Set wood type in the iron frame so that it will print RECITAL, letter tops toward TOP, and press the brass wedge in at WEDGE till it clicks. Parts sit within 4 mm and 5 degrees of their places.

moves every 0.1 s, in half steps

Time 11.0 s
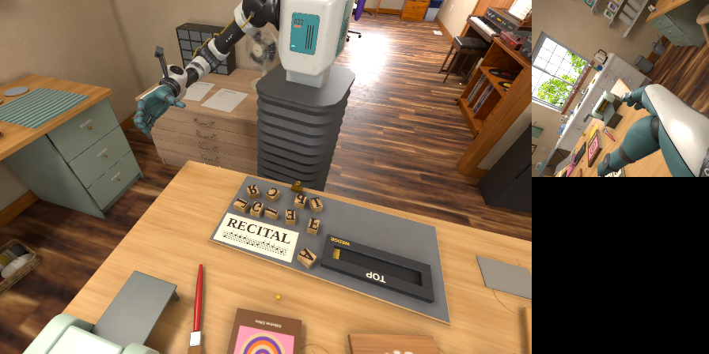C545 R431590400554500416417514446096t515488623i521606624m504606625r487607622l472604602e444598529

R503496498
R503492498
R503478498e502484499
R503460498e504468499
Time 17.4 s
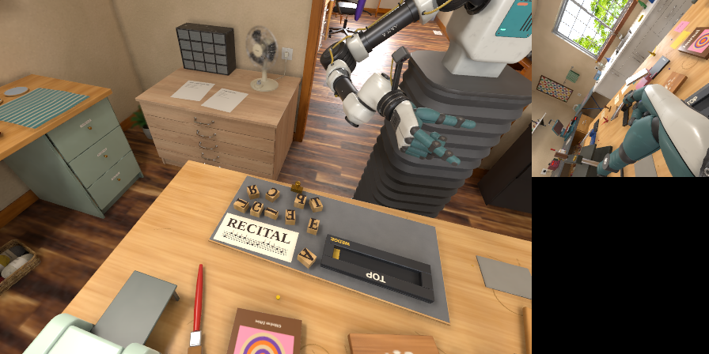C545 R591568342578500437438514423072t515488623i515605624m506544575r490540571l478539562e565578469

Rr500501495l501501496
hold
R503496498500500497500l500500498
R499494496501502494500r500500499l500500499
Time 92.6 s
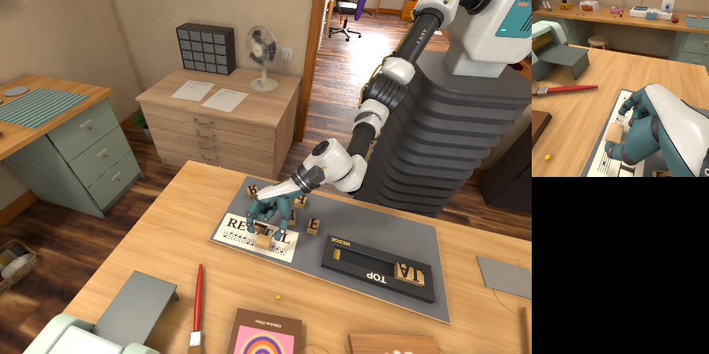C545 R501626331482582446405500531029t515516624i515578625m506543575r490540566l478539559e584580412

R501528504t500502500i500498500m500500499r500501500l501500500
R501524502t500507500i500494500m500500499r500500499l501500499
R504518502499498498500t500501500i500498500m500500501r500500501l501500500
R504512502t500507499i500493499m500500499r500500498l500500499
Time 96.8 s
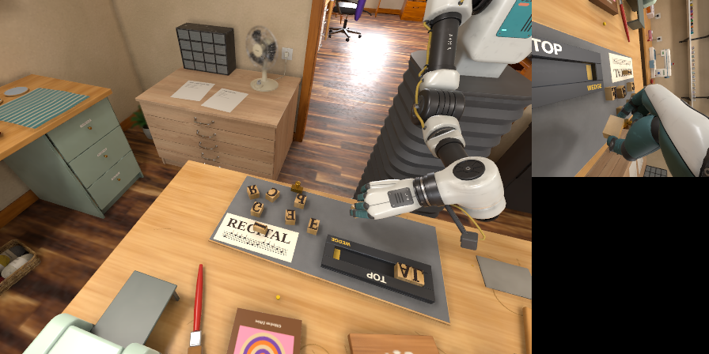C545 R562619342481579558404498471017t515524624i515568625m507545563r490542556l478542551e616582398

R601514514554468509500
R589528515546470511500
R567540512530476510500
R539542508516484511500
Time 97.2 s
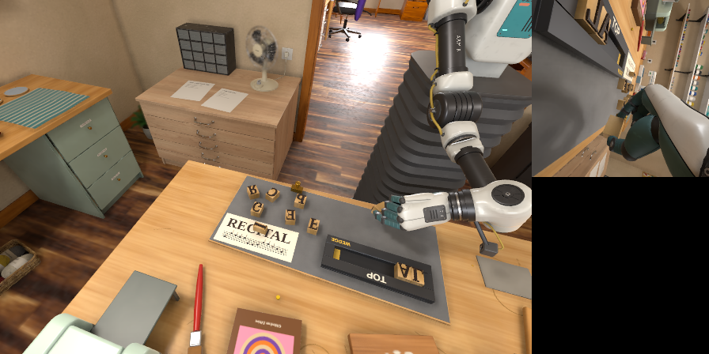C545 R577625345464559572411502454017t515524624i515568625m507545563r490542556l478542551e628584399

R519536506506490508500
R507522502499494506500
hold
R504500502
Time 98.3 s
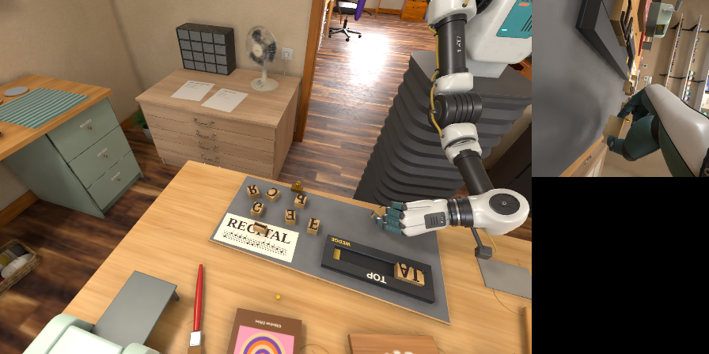C545 R578629345459558571413500450017t515524624i515568625m507545563r490542556l478542551e630585400

hold
R500498500t500516496i503483495r500501500
R500504500500502500500
R500508500
R501508502
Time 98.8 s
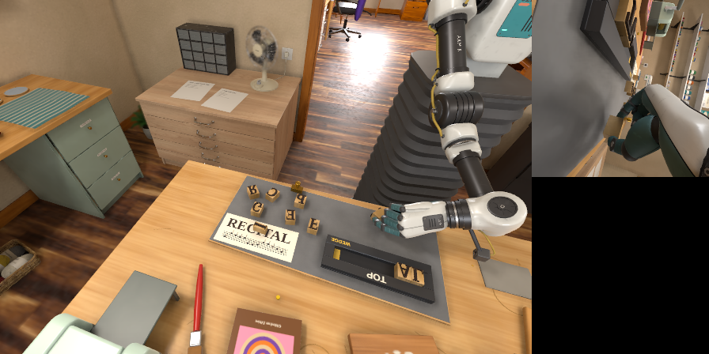C545 R578631345460557571413500451017t514524624i515568625m507545563r490543556l478542551e629584399

R503508500
R503508500
R501508502
R501506502
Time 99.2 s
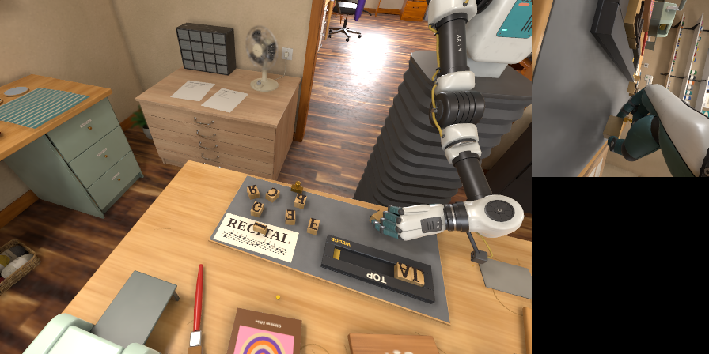C545 R578633345460557571413500451017t514524624i515568625m507545563r490543556l478542551e629583398

R501506502
R501496502
Rt503517496
hold
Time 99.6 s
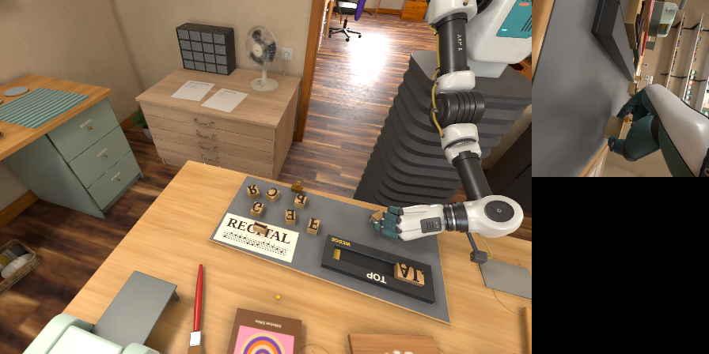C545 R578633344460558571413500451017t514524624i515568625m507545563r490543556l478542551e629583398

hold
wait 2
R504496502t502513497i502488497
R504494502t500504499i500496499
R502492503t500499500i500501500
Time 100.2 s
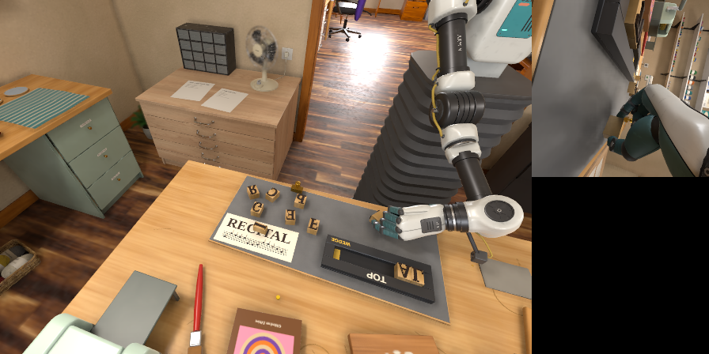C545 R578633345460558571413500451018t515524624i516568625m507545563r490543556l478542551e629583398

R501488502t500497500i500503500
R501482502t500495500i500505500
R503474500t500491500i500510500m500499505r500499502l500498504
R503462500497498500500t500493500i499508500m500500506r500498506l500499503
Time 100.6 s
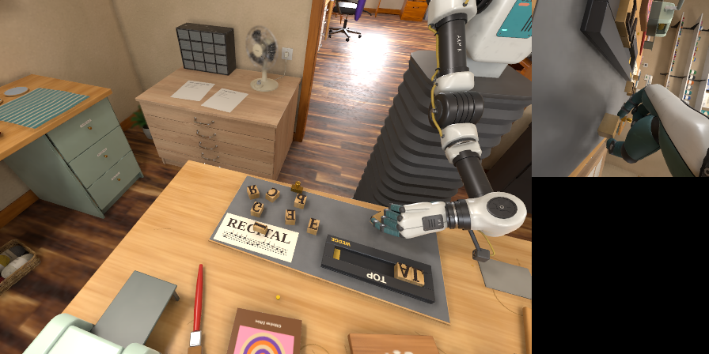C545 R578630345460557571413500451025t515519624i515574625m507544564r490543556l478541551e629584399

R503452500495494494500i500505500m500500506r500499504l501498506
R499452506498484477500t501499500m500500506r500499503
R497462510503474460500m500499505r500498504l500500503
R494474509502462453500l500500502
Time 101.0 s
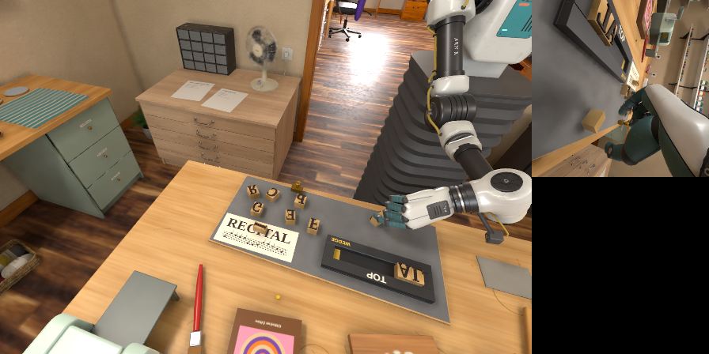C545 R577623345462564567419512443032t515514624i515579625m507544572r490541562l479539557e630588404

R496486508499454456500l500500502
R495492506495448464500r500500502
R498492507491444472500r500501501
R499492506488440477500r500501501l501500501
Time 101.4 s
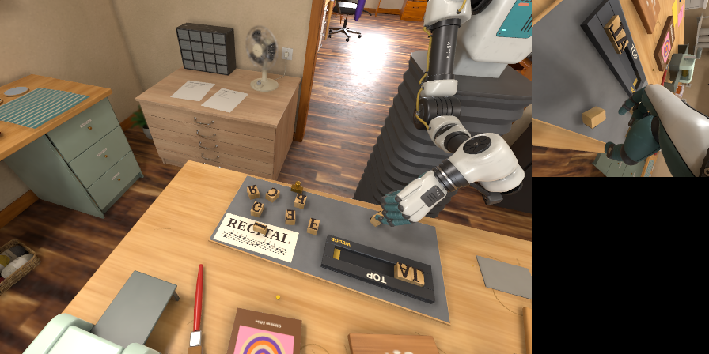C545 R576622346460576552448528419032t515514624i515579625m507543574r490539565l478539559e628595413

R500494507485436484500
R503494510483436490500
R506496511482436496500
R508496511481436502500
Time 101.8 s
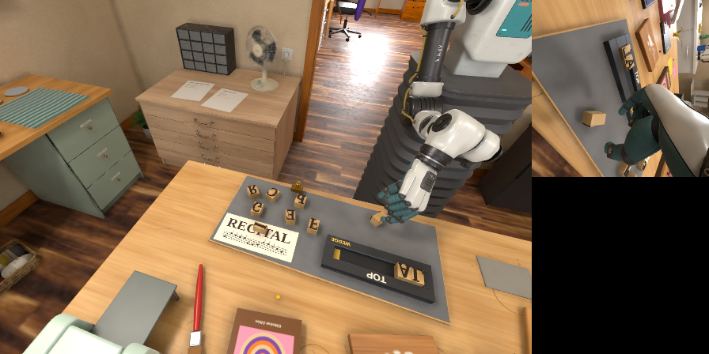C545 R576621346450584523491521403032t515514624i515579625m507543574r490540566l479539560e626601427

R507496512482438506500
R508498514483438510500
R505498514484438512500
R502500513486438515500
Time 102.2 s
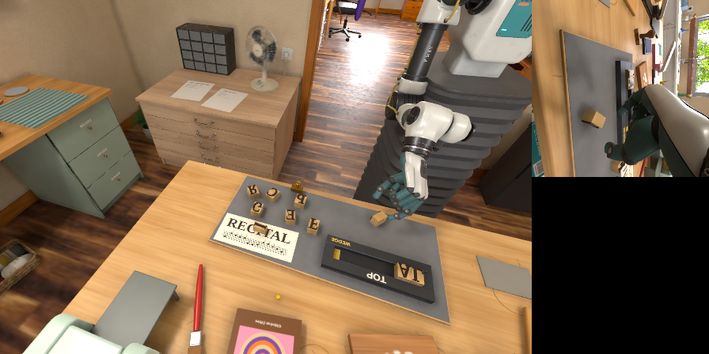C545 R577621347442581490532511406032t515514624i515579625m507543574r490540566l479539560e620605443

R501498512486438515500
R501500512489436516500
R501500512492436516500
R499500508494436515500
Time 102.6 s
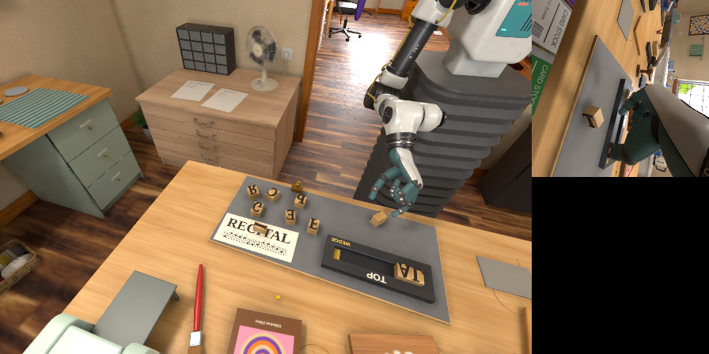C545 R577621348444574462564510424032t515514624i515579625m507543574r490540566l479539560e604603457

R498500507497436512500
R495500506500434510500
R495500506503434508500
R492498506507434502500
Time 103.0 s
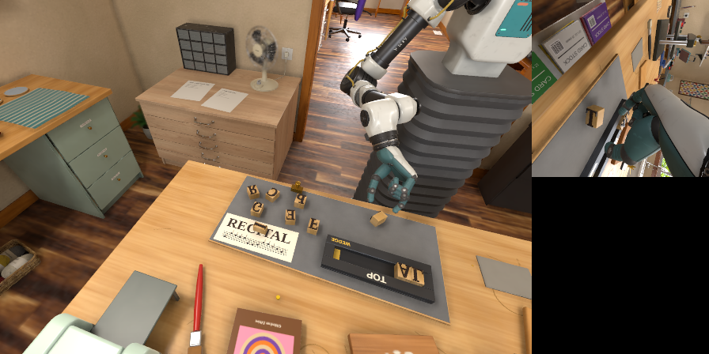C545 R577622349463568437592516464032t515514624i515579625m507543574r490540566l479539560e583594463

R491496504507434500500
R486496505506434495500
R486498505501434492500
R485498504495436486500
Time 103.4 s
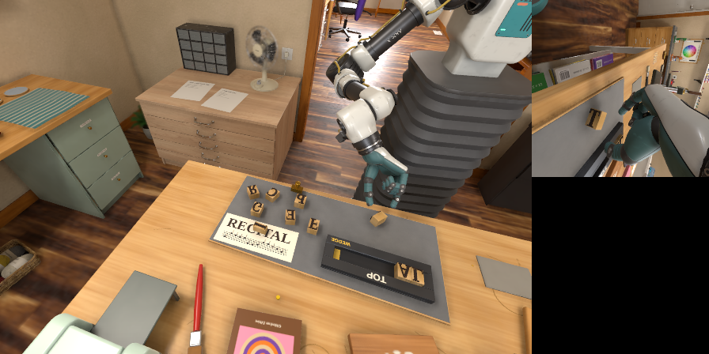C545 R576622350495571429599515508032t515514624i515579625m507543574r490540566l479539560e569583457

R487498502490438483500
R490506503486446481500
R495516504486456481500
R500522503495474484500
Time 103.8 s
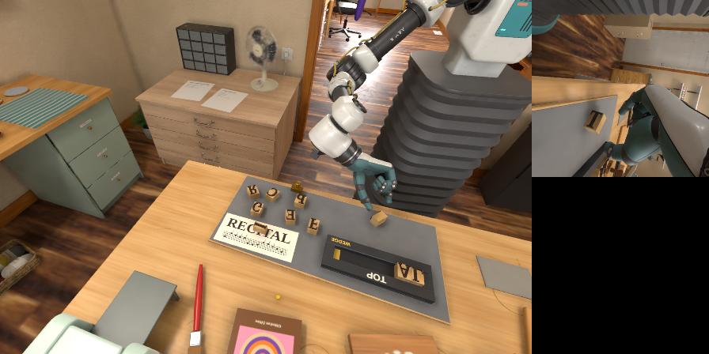C545 R574623351530563428590505543032t515514624i515579625m507543574r490540566l479539560e568581445

R503522500504488489500
R503514500
hold
hold
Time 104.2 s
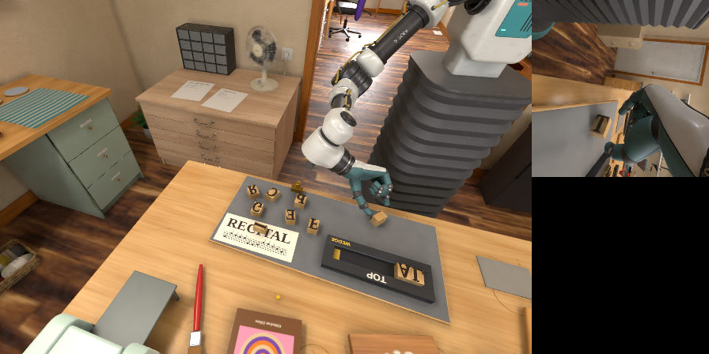C545 R574627351537562431588500548032t515514624i515579625m507543574r490540566l479539560e570582440

hold
R503510498501496502500t500502500i500498500
R505524494502494503500t500508500i500493500m500500499r500500499l500500499
R507530492501494502500t500503500i500498500m499500501r500500501l500499500
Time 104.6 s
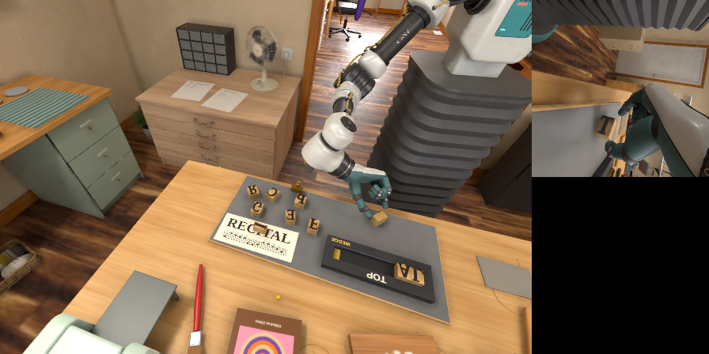C545 R575630350539563433587500550026t515518624i515575625m507543573r490540565l479539559e572583437

R505528496t500509499i500492499m500500499r500500499l500500499
R503520500t500499500i500501500m500500501r500500501l500500501
R502512503
R502504503
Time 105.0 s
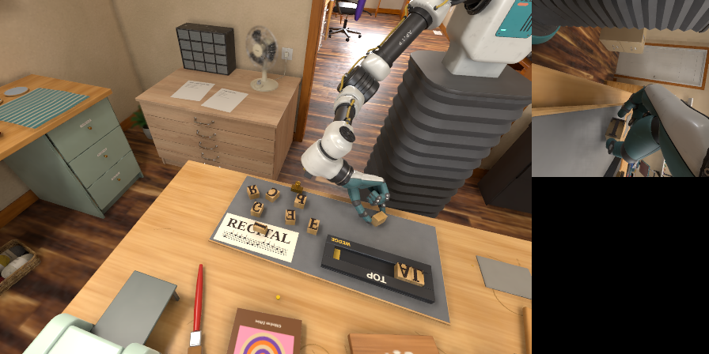C545 R575634350539563433586500551024t515519624i515574625m506543574r490540566l479539560e574584434

hold
hold
Rt500506500i500495500
Rt500502500i500499500
Rt500506499i500495499m500500499r500500499l500500499
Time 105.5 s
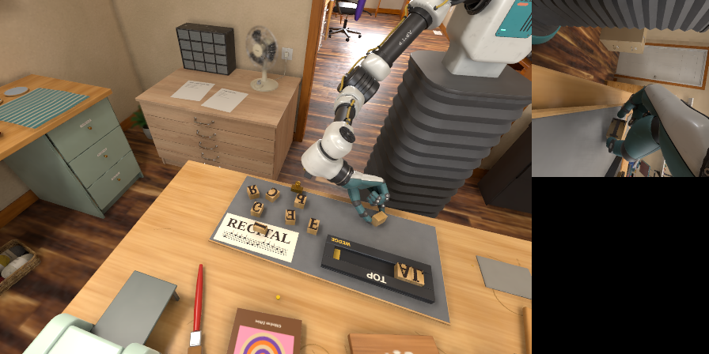C545 R575634350539563433586500551021t515522624i515573625m506543574r490540566l479539560e574584434

Rt500504500i500496500m500501500
Ri500497500
Rt500499500i500501500m500500501
Rt500504499i500496499m500500499
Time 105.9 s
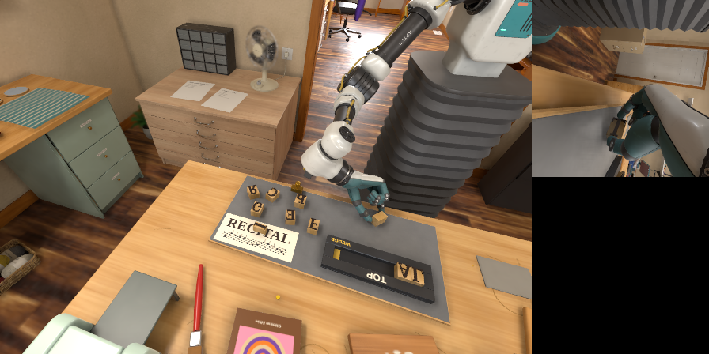C545 R575634350539563433586500551019t515524624i515571625m507544574r490540565l479539559e574584434

Rt500510498i501490498m500500497r500500497l500500497
Rt501513497i502488497m500500497l501500497
R503488500m500500497r500500497
R503476500t501513497i501488497m500500497r500500497l501501498
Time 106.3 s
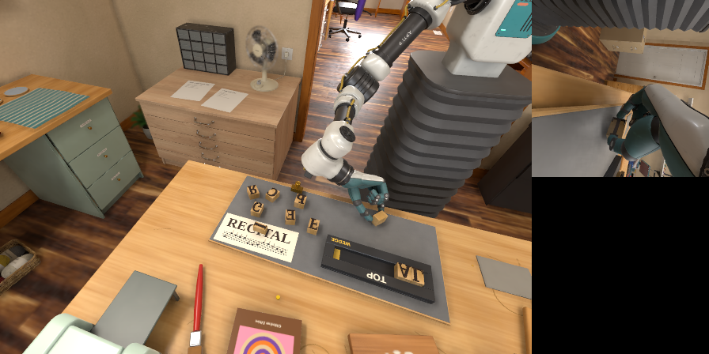C545 R575634350539563433586500551016t515525624i516569624m507544571r490540563l479539556e574584435

R501462502501498502500m500500497l501501498
R502450499m500500497r500500497l500500498
R503440490510504503500m500500497r500500497l500500498
R503438480520516507500
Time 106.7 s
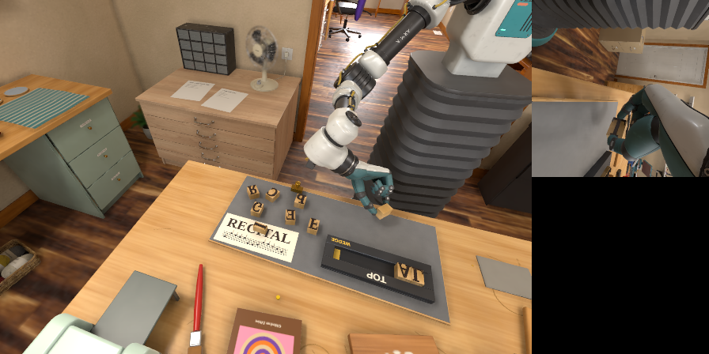C545 R575624349537567436587500549016t515525624i515569624m507544567r491540559l479540554e572582436

R504456472532532509500i502488498m500500497r500501498l500501498
R503478468539544508500
R504492465541550504500
R501494464538554504500m500501498r499501499l500501499
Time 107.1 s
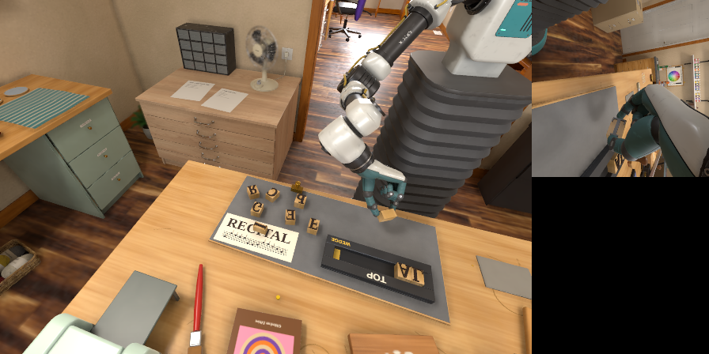C545 R574621342516584448598495521016t515525624i515569625m507544564r491541558l479541552e574583432

R502494466536556501500
R500494467533556498500
R500494467532558493500r500501499
R499494468533558490500
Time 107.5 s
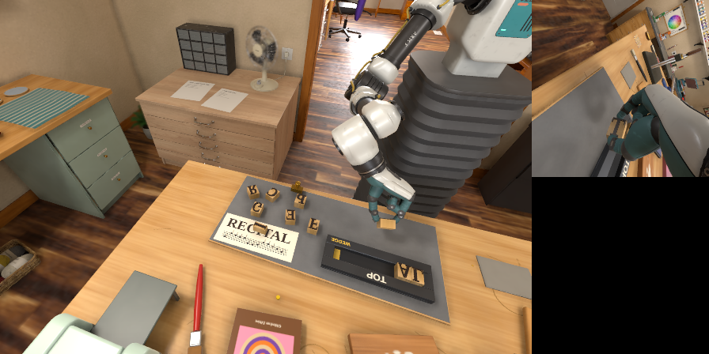C545 R573621336501594466598492481017t515525624i515569625m507545563r490542557l478542551e578585427

R500494470532558489500
R498494471529558486500
R498496471527558482500
R497496472526558481500
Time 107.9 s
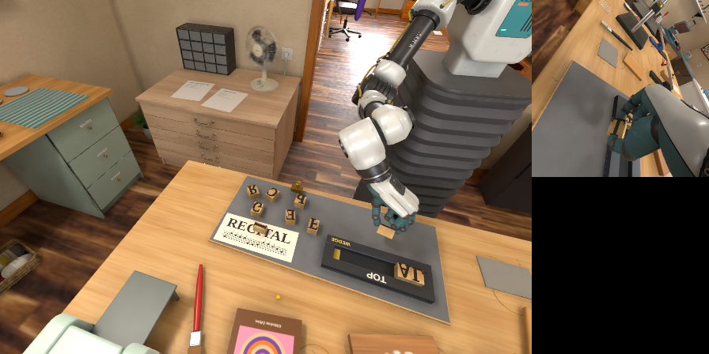C545 R572621331502599485581490442017t515525624i515569625m507545563r490542556l478542551e582585421

R497496472524556479500
R495496474523556478500
R495496474521558474500
R495496474520558473500
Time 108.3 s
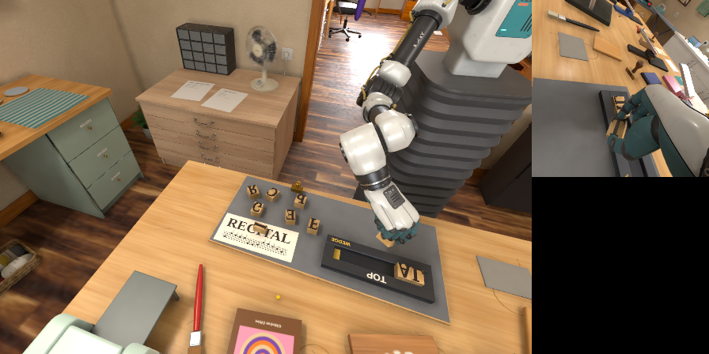C545 R572621326513599497556490417017t515525624i515569625m507545563r490542556l478542551e584584417

R494498475517556470500
R492496473516556468500
R492496473513556468500
R494498472510556467500
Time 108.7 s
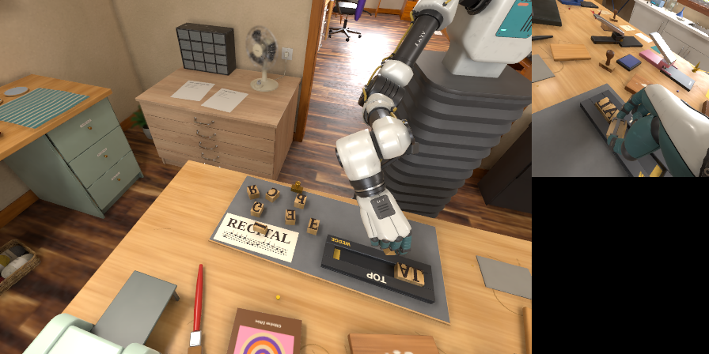C545 R570621320536593499513493401017t515525624i515569625m507545563r490542556l478542551e585583415

R493500470506556465500
R493500470502554463500
R492502473499550466500
R494506479498542471500
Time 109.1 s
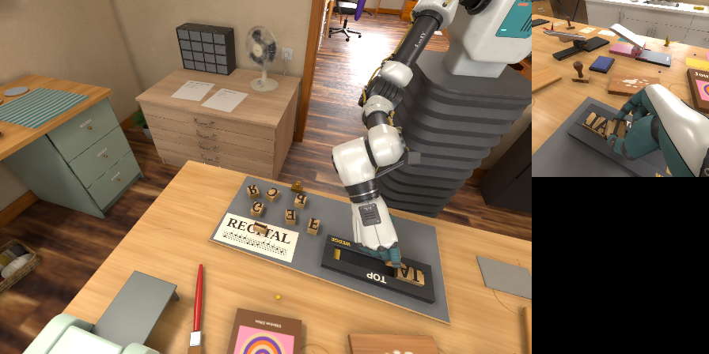C545 R569621313555582484476497403017t515525624i515569625m507545563r490542556l478542551e585583416

R498510487499530478500
R501514494499518486500
R502512499
R503504500500504500500
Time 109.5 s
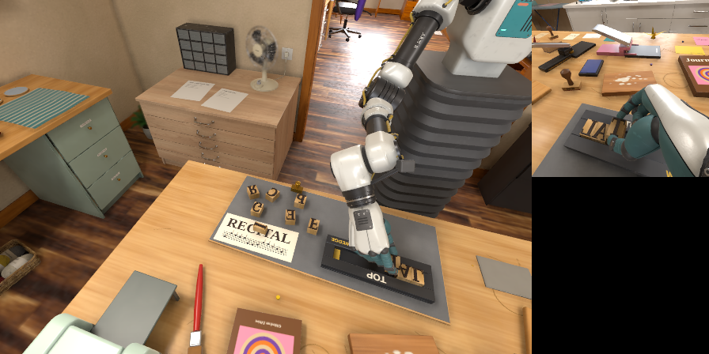C545 R569624311560577477465499406017t515525624i515569625m507545563r490542556l478542551e586585417

hold
hold
R502496503
R502498503498500501500
R504502505497502502500
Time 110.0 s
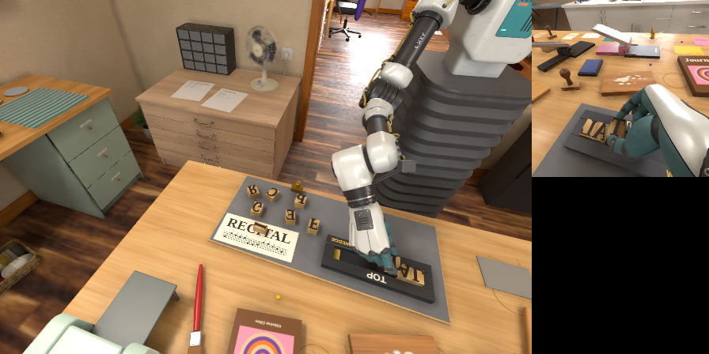C545 R569624312559577477465499406017t515525624i515569625m507545563r490542556l478542551e587585417

R505506506494504502500
R506508505494504502500
R506508505495504504500
R505506504
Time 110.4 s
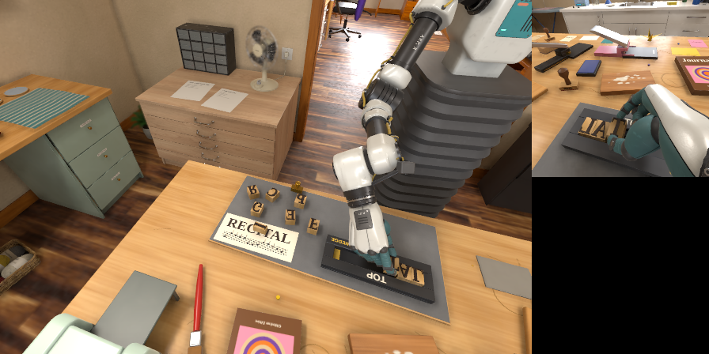C545 R569626312557577473463495407017t515525624i515569625m507545563r490542556l478542551e588587420

R504508505
R502510503
R506508501
R509504498
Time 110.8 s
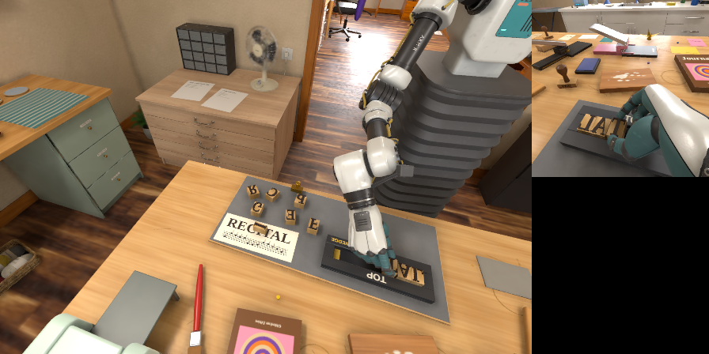C545 R570629312556578472462494408017t515525624i515569625m507545563r490542556l478542551e588588420

R509504498
R507506500
R506506501
hold
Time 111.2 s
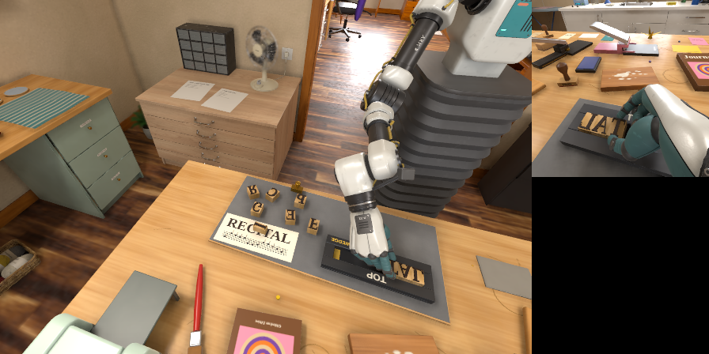C545 R571630312556578472462494408017t515525624i515569625m507545563r490542556l478542551e589588419

hold
Rt501507498i501492498
R504496502t500501500i500499500
R504492502t500498500i500502500
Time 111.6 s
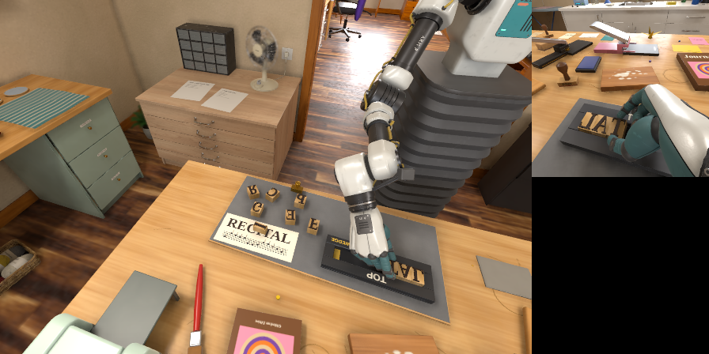C545 R571630312556578472462495408018t515525624i515571625m507545563r490542556l478542551e589588419

R503490500t500496500i500504500
R501482502t500491500i500507500m500500502r500499501l500499501
R500474503497502500500t500491500i500508500m500499505r500499502l500498504
R493464508497506500500i500505500m500498507r500499506l500499503
